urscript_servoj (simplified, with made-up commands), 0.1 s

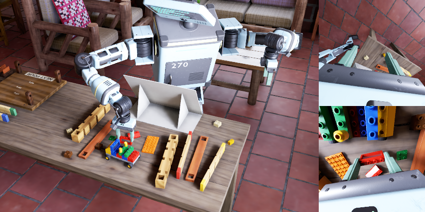R joints 110 76 -112 115 78 -69 -110, 394 -403 56, 1 -1 -100, -47 -88 1, 63. L joints 112 71 -66 123 103 -109 129, 380 339 313, 1 -1 -100, 97 -26 1, 75. Torso joints 443. Base. Camera 1785 -447 1244, -80 13 -58, 18 98 -2
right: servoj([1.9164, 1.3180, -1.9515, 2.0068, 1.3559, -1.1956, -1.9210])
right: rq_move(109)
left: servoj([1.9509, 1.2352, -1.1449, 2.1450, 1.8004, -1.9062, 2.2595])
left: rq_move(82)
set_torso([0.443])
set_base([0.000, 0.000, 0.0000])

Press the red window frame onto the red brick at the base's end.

right: servoj([1.9422, 1.3226, -1.9154, 2.0142, 1.3835, -1.2442, -1.7898])
right: rq_move(132)
